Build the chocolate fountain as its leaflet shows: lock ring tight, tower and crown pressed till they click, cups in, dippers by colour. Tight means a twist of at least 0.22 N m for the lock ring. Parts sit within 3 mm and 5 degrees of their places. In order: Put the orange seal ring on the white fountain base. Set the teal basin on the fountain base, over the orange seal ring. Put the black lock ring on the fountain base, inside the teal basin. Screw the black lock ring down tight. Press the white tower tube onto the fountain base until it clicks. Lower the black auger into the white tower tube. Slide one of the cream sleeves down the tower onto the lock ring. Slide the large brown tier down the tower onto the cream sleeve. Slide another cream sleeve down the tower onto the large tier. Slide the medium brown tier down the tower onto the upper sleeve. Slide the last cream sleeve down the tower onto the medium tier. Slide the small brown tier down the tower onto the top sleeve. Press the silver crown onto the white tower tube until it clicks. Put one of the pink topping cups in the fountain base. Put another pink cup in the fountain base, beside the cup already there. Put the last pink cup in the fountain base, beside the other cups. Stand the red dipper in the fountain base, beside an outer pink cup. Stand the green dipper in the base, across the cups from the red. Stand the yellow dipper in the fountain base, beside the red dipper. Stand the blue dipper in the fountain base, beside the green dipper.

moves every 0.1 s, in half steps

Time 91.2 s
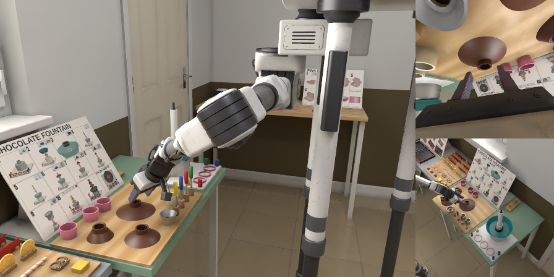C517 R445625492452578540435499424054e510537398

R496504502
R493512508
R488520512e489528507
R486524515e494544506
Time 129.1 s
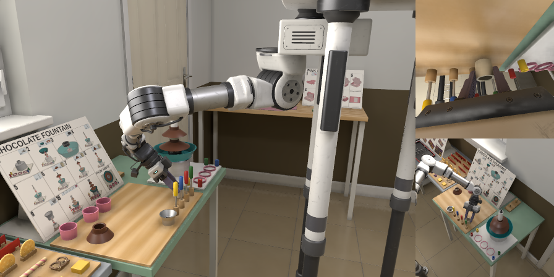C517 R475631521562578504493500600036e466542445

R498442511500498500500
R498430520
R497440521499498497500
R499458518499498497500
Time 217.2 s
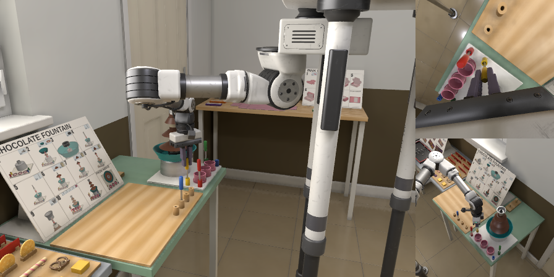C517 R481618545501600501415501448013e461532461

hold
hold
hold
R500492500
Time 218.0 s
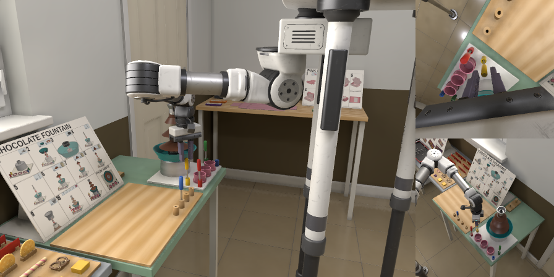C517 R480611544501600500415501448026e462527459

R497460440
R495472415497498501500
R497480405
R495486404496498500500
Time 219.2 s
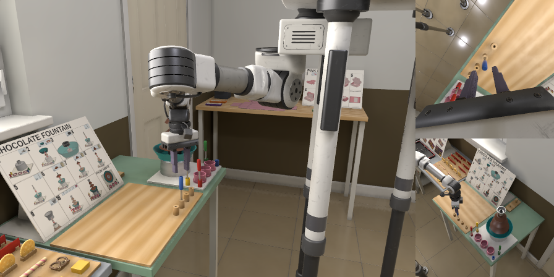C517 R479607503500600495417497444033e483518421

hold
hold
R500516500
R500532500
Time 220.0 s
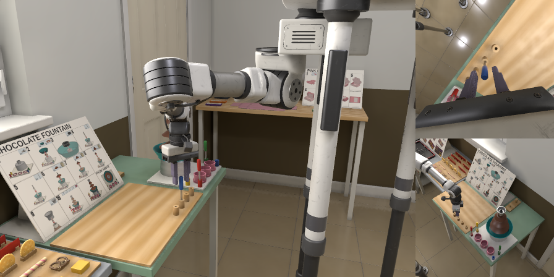C517 R479618503500600495417497444033e480524422

R500516500
hold
R500500500500502500500
R500500500500502500468
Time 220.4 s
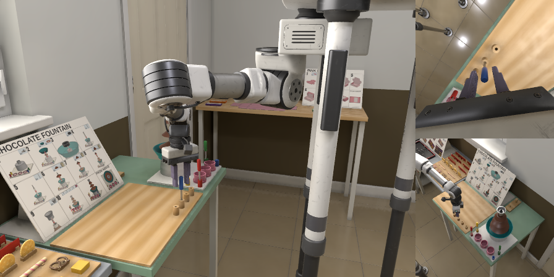C517 R479619503500600495417497445033e480525422

hold
hold
hold
hold
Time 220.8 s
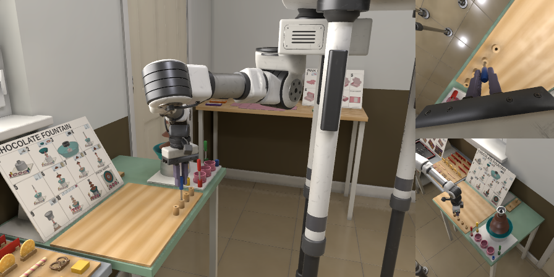C517 R478619503500600495417497445013e480525423

hold
R500498500
R500488500
R500474500
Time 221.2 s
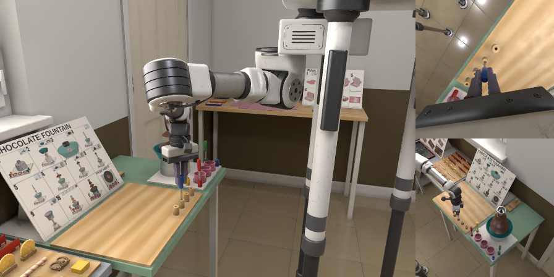C517 R478617503500600495417497445013e480524422

R500460500
R500450500
R500446500
R500446500e514472492
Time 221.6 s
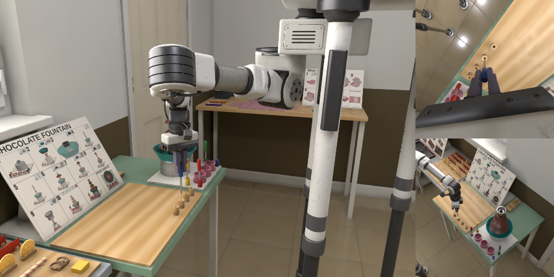C517 R479606503500600495417497445013e482518421

R500456500e512482491
R500472500
R500486500
hold
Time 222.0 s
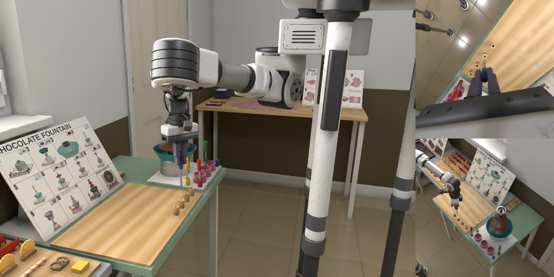C517 R479601503500600495417497444013e484514420

hold
hold
R501484503
R502466508502500501500
R510448527
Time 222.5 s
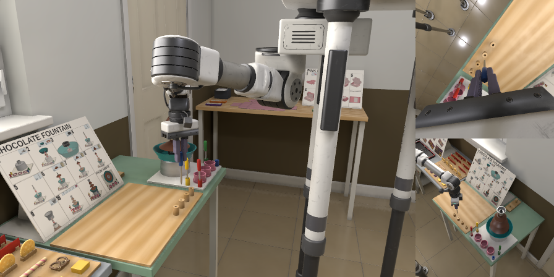C517 R479597504499600495417497444013e485513420

R518440548
R527450572501502498500
R531464589
R533478597
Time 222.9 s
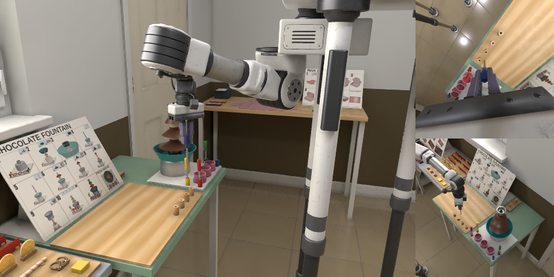C517 R484586518500600496417497445013e477507433

R536488599
R536492599
R535492601502502501500
R535490601e463526608
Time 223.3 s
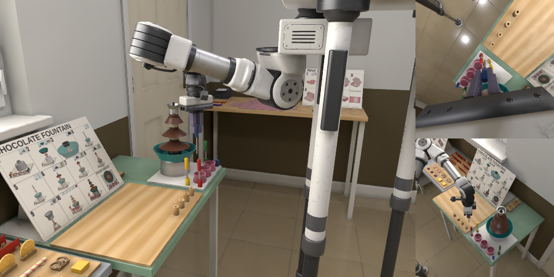C517 R492584540499600496416497445013e467506458

R536490599503502499500e472534609
R536492599
R536492599
R535492601
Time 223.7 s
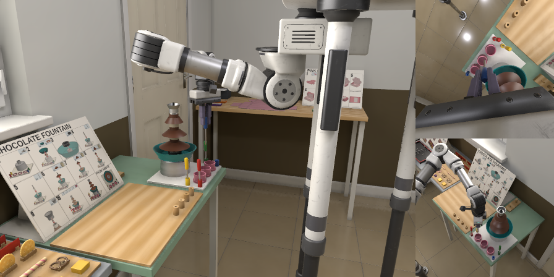C517 R498582560500600497416498446013e463510483

R533494600
R535500598503502499500
R533508592
R529526580
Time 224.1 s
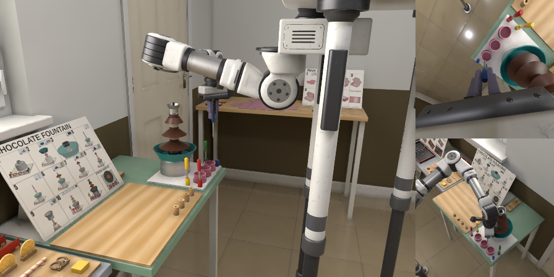C517 R507582584500600498415499447013e466512505

R523546567503500502500
R516562547
R510570527503502499500
R503574511
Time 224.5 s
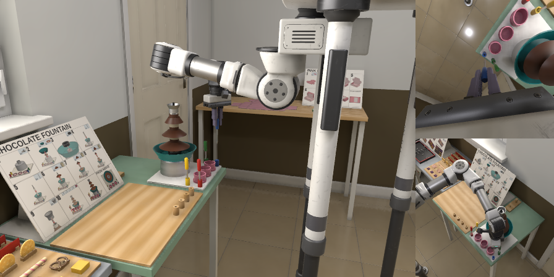C517 R511594595499600499415499447013e469519517

R499570502
R498556499502500501500
R498540499
R500520500
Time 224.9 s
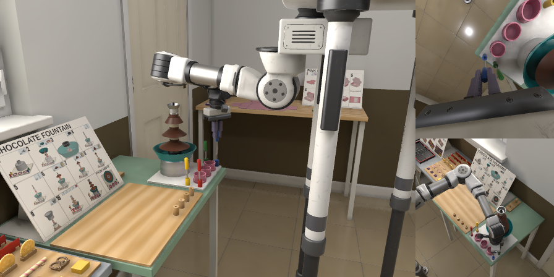C517 R510607595499600500415499448013e469526519

hold
hold
R500508500
R500518500
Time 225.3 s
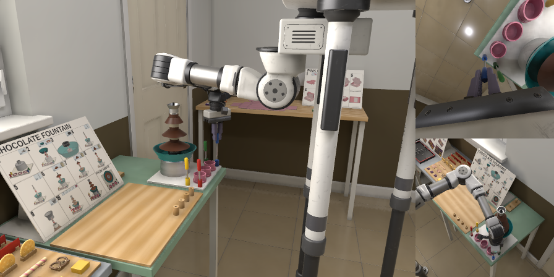C517 R511609595499600500415499448013e469526519

R500520500
R500516500
R500516500503500499500
R498520499
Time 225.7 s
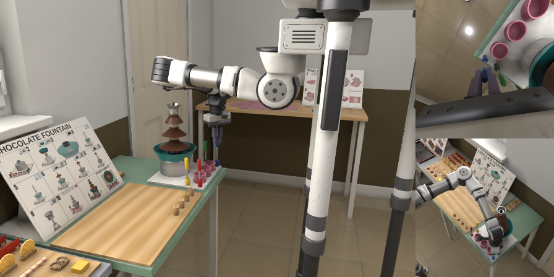C517 R511613595499600501415500448013e469529519

R497524498501500498500
R497526498502500497500
R497522498
R497516498
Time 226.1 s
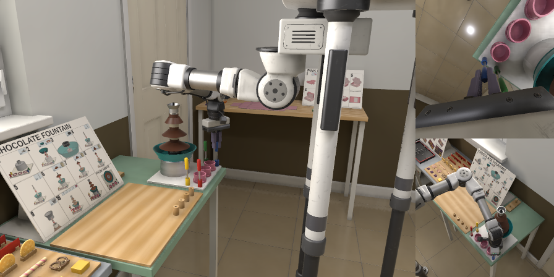C517 R510618595501600502415502448013e468532518

hold
R498504499
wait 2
R498502499499500502514
R498502499499500502513
hold
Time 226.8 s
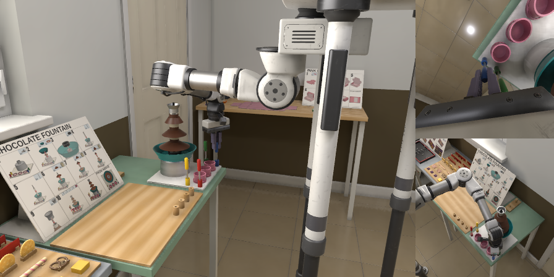C517 R510618595501600502415502448013e468532518

hold
hold
hold
R500492500
R500476500
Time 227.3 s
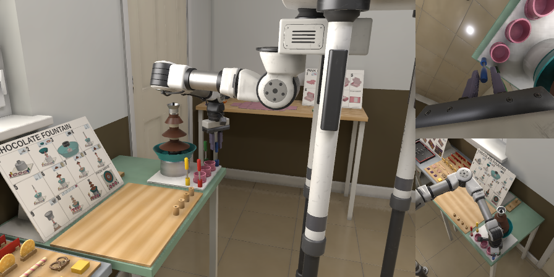C517 R510618594501600502415501448026e468532518

R501458498
R500442496
R504434481498500499540
R512436461498500499540
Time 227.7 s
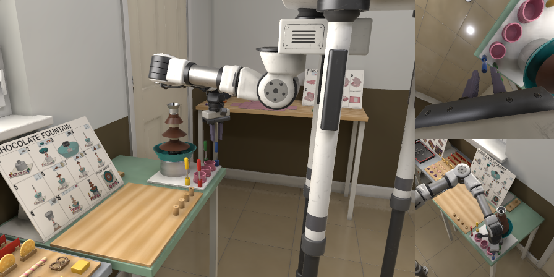C517 R510606593501600501415501448026e467525515

R519440446500500500540
R521444438500500500540
R519456446500500500540
R514470462498500499540
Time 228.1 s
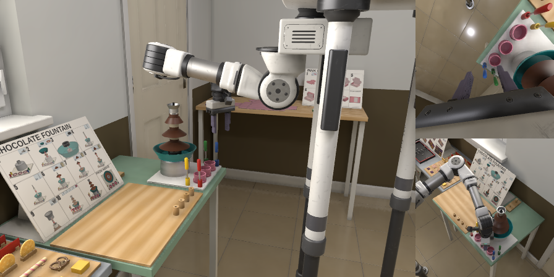C517 R514594581501600502415502448060e465517506

R506482478498500499530
hold
R501500498
hold
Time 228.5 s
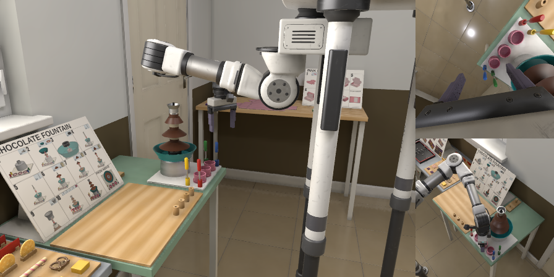C517 R515592578501600502415502448090e465516504

hold
hold
hold
hold
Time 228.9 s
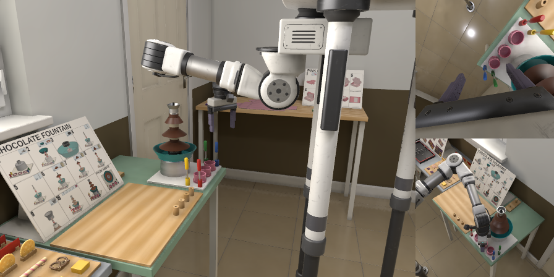C517 R515592578501600501415502448090e465516504

hold
hold
hold
hold
